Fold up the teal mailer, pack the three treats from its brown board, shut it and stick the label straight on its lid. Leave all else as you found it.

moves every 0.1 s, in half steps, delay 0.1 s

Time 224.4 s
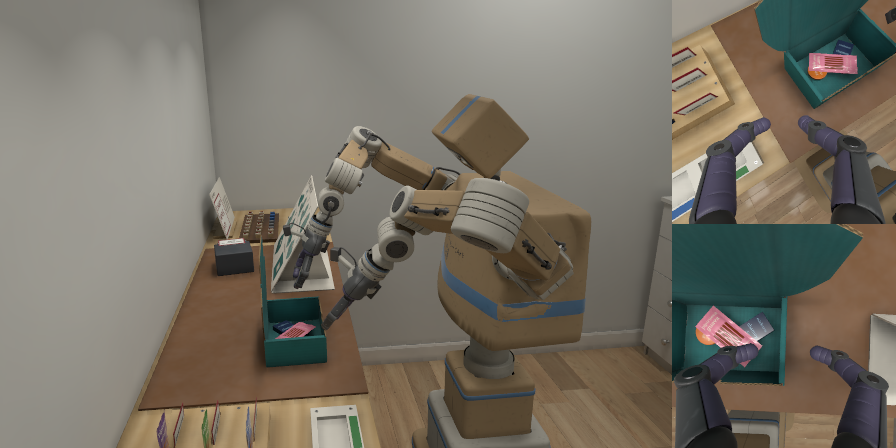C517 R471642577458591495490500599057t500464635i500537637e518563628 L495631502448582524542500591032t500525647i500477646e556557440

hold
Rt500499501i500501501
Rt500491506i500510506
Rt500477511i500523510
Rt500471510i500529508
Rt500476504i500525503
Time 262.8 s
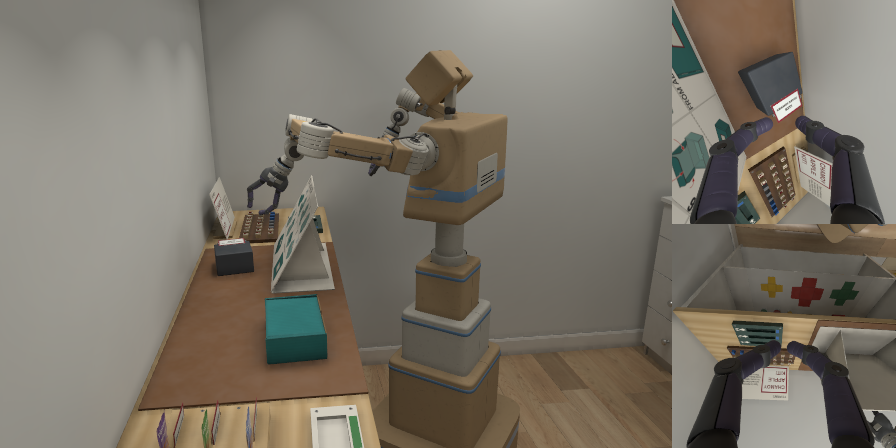C517 R535612776453588496508500400006t500488646i500511647e595551823 L433619685443582504418443507026t500522646i500479646e485557633

B503492494
hold
hold
hold
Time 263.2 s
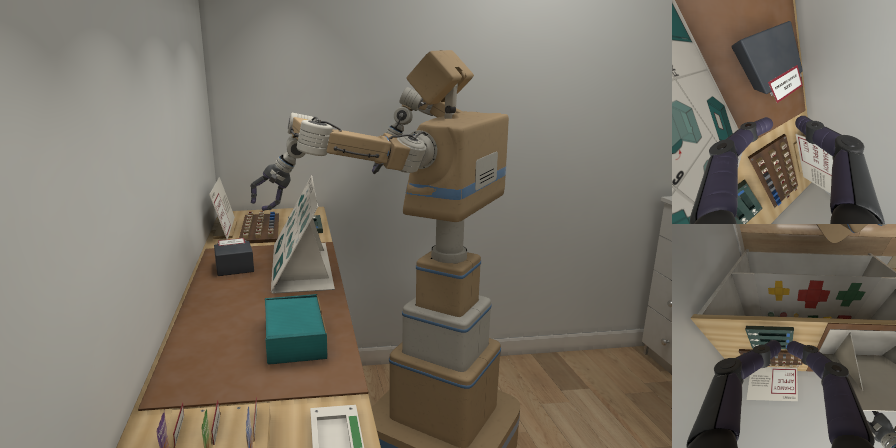C517 R537612780453588497507501400006t500488646i500511647e597551825 L434619690443582506419443508026t500522646i500479646e485557636

hold
hold
hold
hold
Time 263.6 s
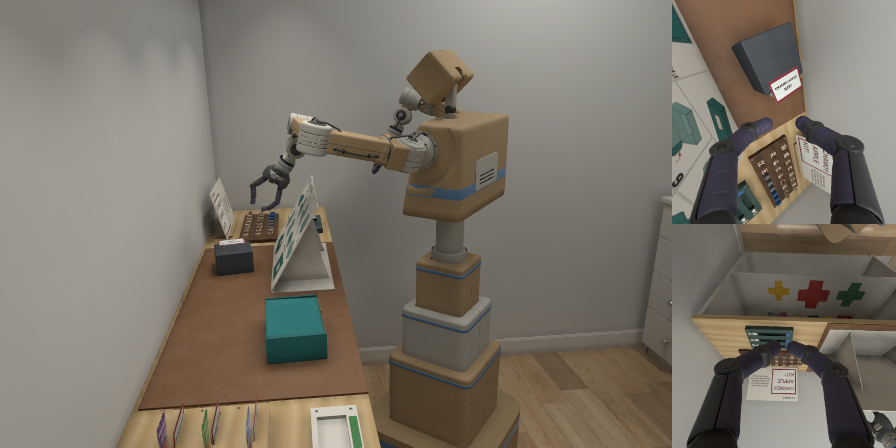C517 R537612780453588497507500400006t500488646i500511647e597552825 L433620690443582506418443508026t500522646i500479646e485557636

L495524506500490497500t500503500i500497500e494498526
L484554516500480497500e488500553
L478570521500476497500t500502500e488502565
L477574519500476497500e487518568
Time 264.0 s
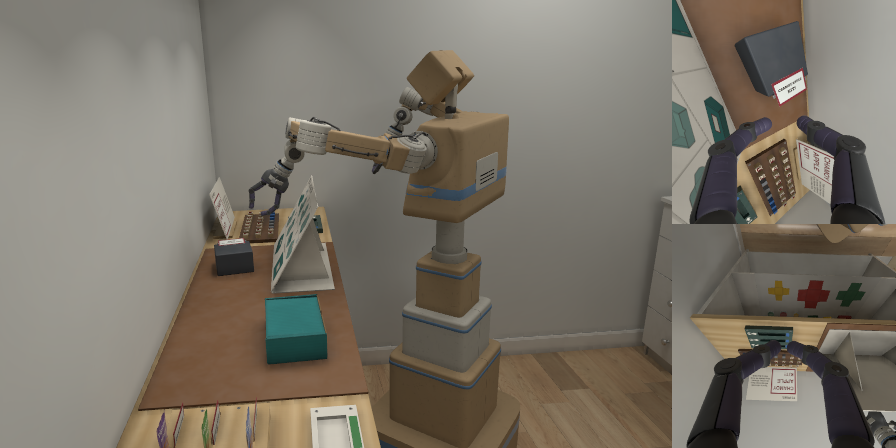C517 R537612780453588497507501400006t500488646i500511647e597552825 L431626692444583502417444502030t500524646i500477646e484557641

L476576517500476497500e488534570
L476572515500476497500
L479562512500478497500
L484550512502480499500
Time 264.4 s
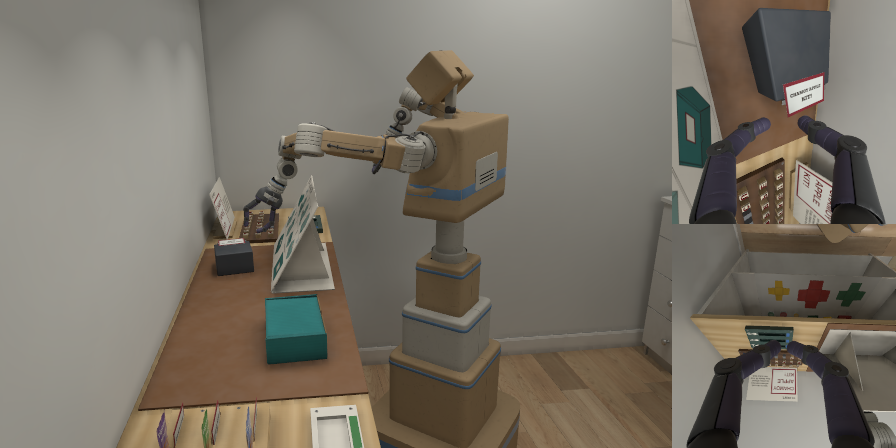C517 R537612780453588497507501400006t500488646i500511647e597552825 L425645696448585490417447485031t500524646i500476646e482565659

L492528506
hold
L504496499500500500500
hold
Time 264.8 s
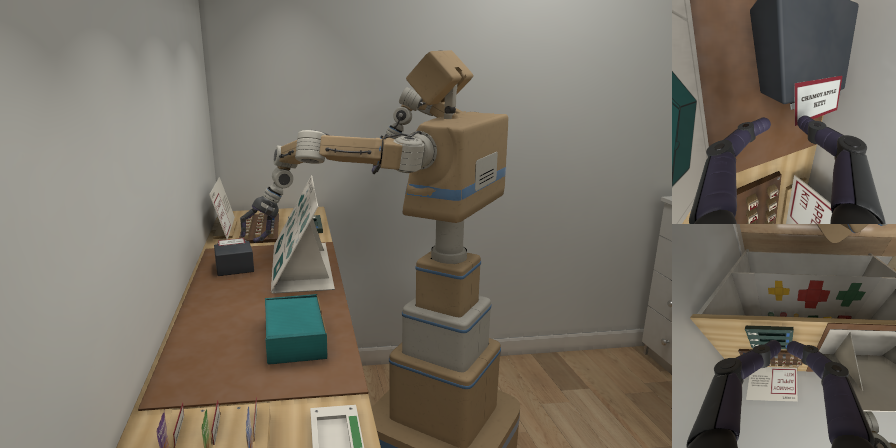C517 R537612780453588497507500400006t500488646i500511647e597552825 L423650697449585487418447479031t500524646i500476646e482568663

hold
L493500497
R503498500 L481504494500498500500
L477502492
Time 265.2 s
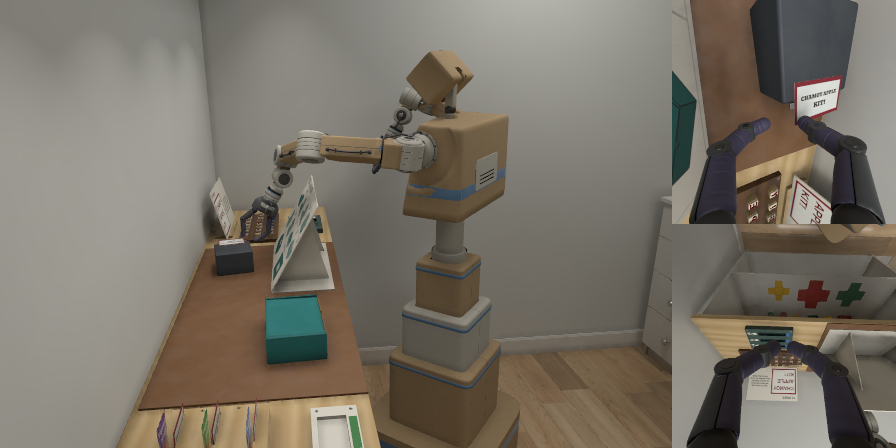C517 R537612780453588497507500400006t500488646i500511647e597552825 L421651697449585487418447479031t500524646i500476646e482569664

L480496492
L484496494
L484496494
hold
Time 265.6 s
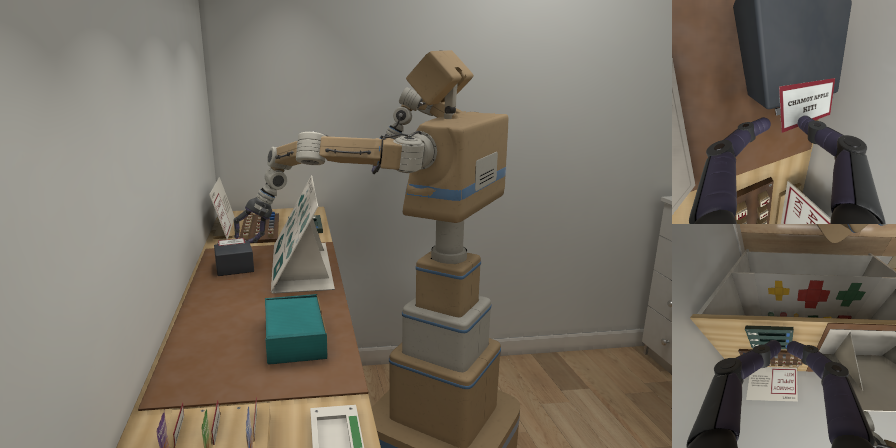C517 R537612780453588497507500400006t500488646i500511647e597552825 L416651695449585487418447478031t500524646i500476646e482570665

hold
hold
Lt500495500i500505500
hold
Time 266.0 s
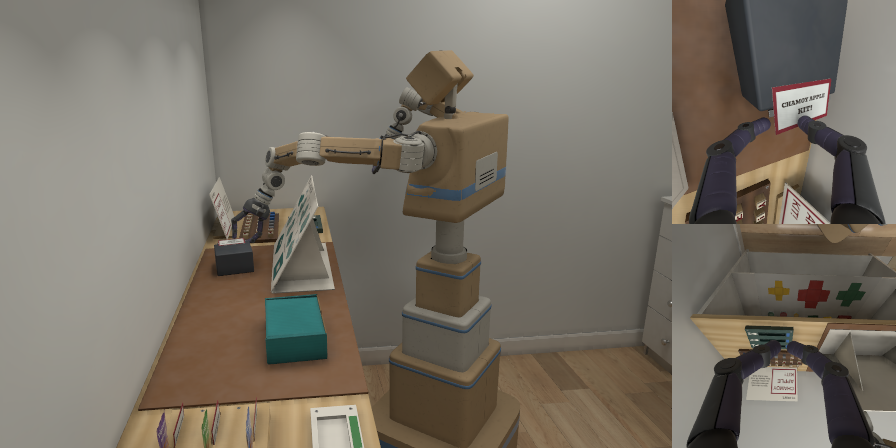C517 R537612780453588497507500400006t500488646i500511647e597552825 L415651695449585487418447478031t500524646i500477646e482570665

Lt500495500
Lt500495500i500505500
Lt500495500
Lt500495500i500505500
